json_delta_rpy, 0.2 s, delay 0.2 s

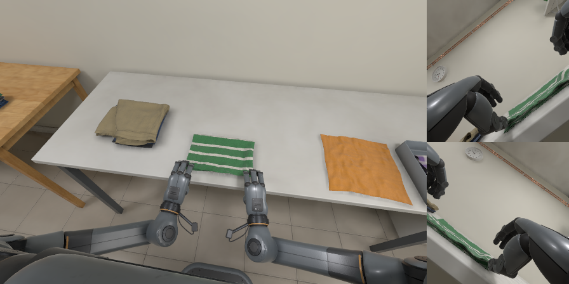R 453 -65 848, 85 10 -52, 51 7 86, 31, tips 17 23 123, 26 71 124, 6 71 124, -15 71 121. L 452 152 851, 86 -4 -51, -51 4 -86, 31, tips 17 -23 124, 26 -70 125, 6 -71 125, -15 -71 121. Base. Head 9 52. Camera 125 11 1464, 61 9 -78, 15 -99 0

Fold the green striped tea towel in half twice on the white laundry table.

{"left": {"position": {"x": -2.7, "y": 17.0, "z": 2.3}, "rotation": {"roll": 0.0, "pitch": 0.5, "yaw": -1.0}, "grip": 0.27, "thumb": {"thumb_x": 0.0, "thumb_y": -1.1, "thumb_z": 0.0}, "index": {"index_x": 0.0, "index_y": 1.2, "index_z": 0.0}, "middle": {"middle_x": 0.0, "middle_y": 1.8, "middle_z": 0.0}, "ring": {"ring_x": 0.0, "ring_y": 1.2, "ring_z": 0.0}}}
